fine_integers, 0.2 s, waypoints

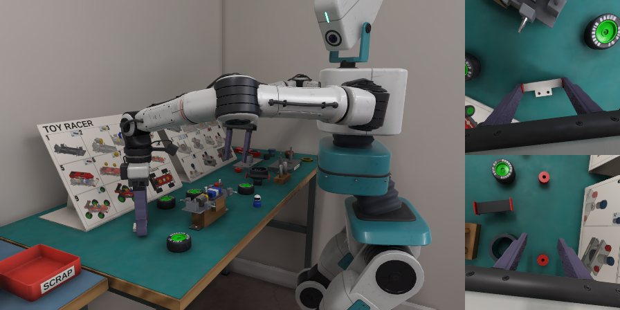R 446 -231 74, 8 28 -96, 97 -25 0, 66. L 580 303 18, 0 1 -100, -42 91 1, 87. Base. Camera 173 1067 392, 21 -95 -22, -98 -22 1
44606,-23099,7392,-23251,-18044,-3508,6588,57963,30334,1804,6704,-30688,-83,8704,0,0,0

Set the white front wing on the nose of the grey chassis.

44590,-23101,7419,-23251,-18045,-3512,6588,57530,29789,5624,7049,-30635,-56,8216,0,1,3
